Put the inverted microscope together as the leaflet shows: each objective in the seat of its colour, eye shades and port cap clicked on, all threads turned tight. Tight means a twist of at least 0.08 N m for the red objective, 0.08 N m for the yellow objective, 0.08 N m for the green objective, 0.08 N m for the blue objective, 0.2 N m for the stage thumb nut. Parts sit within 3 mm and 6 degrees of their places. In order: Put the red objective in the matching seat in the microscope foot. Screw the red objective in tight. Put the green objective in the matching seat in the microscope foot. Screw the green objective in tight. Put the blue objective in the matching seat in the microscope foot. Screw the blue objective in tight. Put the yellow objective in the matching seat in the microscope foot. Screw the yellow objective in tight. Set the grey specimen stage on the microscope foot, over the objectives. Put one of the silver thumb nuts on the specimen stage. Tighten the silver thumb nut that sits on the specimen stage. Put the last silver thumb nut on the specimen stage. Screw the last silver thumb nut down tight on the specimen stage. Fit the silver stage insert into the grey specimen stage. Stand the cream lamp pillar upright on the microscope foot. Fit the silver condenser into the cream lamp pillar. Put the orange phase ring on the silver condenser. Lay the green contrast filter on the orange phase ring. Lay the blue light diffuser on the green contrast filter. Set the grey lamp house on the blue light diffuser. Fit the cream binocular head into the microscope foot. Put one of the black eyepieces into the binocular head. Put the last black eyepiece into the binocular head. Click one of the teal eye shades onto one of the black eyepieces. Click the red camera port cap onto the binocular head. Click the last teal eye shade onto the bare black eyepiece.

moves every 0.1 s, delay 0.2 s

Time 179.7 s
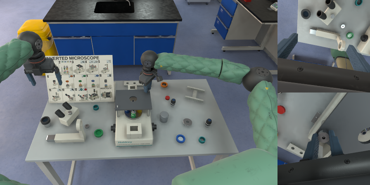C545 R522701454500600500429500429023e642642410 L402659420500600500600500505110e376606295

R501499499500555500500
R501499499500556500500e492493500
R501499499500556500500
R501499499500556500500
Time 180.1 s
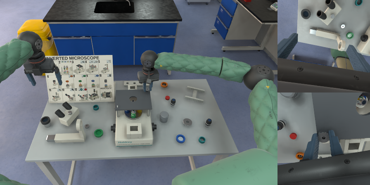C545 R522701454500600500400500500023e641638409 L402659420500600500600500505110e376606295

R501499499501555500500e492492499
R501499499501555500500
R501499499500555500500
R501499499500555500500e491491499
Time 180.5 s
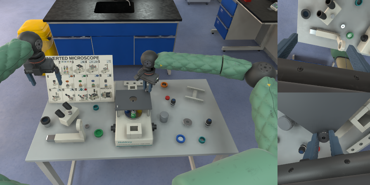C545 R522701454500600500431500572023e641633408 L402659420500600500600500505110e376606295

R501499499500555500500
R501499499500557500500
R501499499500556500500e489489498
R501499499500555500500
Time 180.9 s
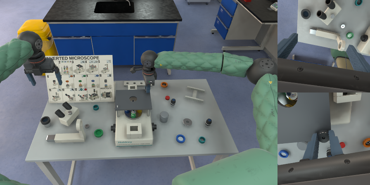C545 R522701454500600500505500600023e640627407 L402659420500600500600500505110e376606295

R501499499501555500500
R501499499500556499500
R501499499500555499500e486487497
R501499499501555500500
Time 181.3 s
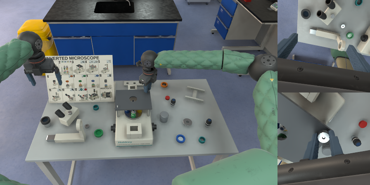C545 R522701454500600500575500566023e638621405 L402659420500600500600500505110e376606295

R501499499501555500500
R501499499501544500500
R501499499500533500510
R501499499500517499500e488497500
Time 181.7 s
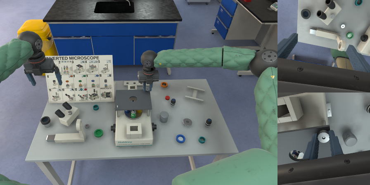C545 R522701454500600500600500494023e635614402 L402659420500600500600500505110e376606295

R501499499500507499500
hold
R502498499501498500500
R502498499501488501500
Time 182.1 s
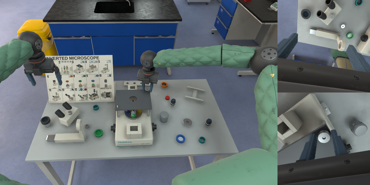C545 R522701454501600500596499472033e633611402 L402659420500600500600500505110e376606295

R502498499500476501500
R502498499500463500500
R501498499500454500500
R500499499500450500500e498522509
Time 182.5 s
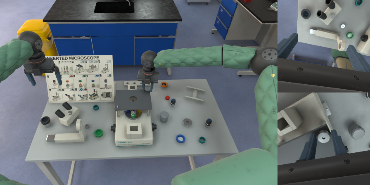C545 R523701454500600500600500495033e636615403 L402659420500600500600500505110e376606295

R501499499500450500500
R501498498500449500500
R502499499500451500500e498519507
R501499499500459500500
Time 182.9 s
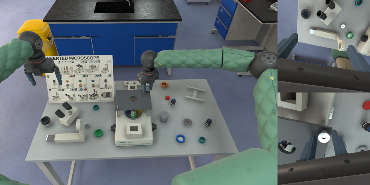C545 R522701454500600500578500562033e638622405 L402659420500600500600500505110e376606295

R501499499500470500480
R501498499500484500500
hold
hold
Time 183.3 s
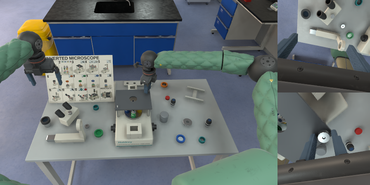C545 R523701454500600500536500593032e639625406 L402659420500600500600500505110e376606295

hold
hold
R501498499500513500500
R501498499500526500500
